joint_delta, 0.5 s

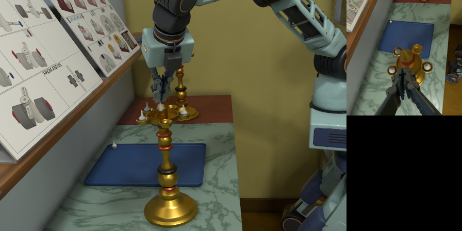R joints -45 44 30 54 -49 101 118, 446 414 368, 35 -41 -84, -77 -64 -1, 1. Torso joints 365. Base. Camera 111 1185 630, 34 -87 -36, -94 -34 -7

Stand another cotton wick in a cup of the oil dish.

R486496496523502501534499 B500500500
